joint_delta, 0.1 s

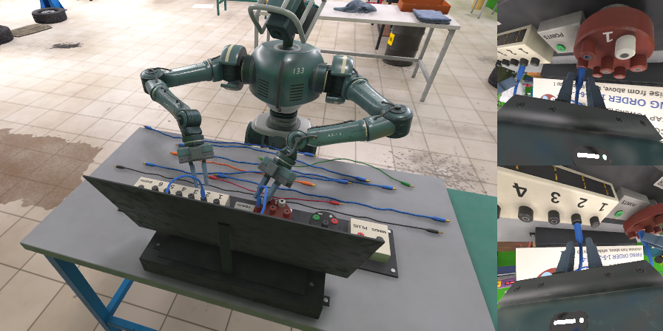R joints 89 53 -92 108 69 -51 31, 556 -162 136, 55 34 -76, -52 86 1, 22. L joints 92 34 -102 107 49 -50 61, 550 35 120, 62 -36 -70, 50 87 -1, 24. Torso joints 434. Base. Camera 1157 161 779, -73 -20 -65, -27 96 1

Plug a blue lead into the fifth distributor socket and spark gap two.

R500498500499499500501478 B500500500
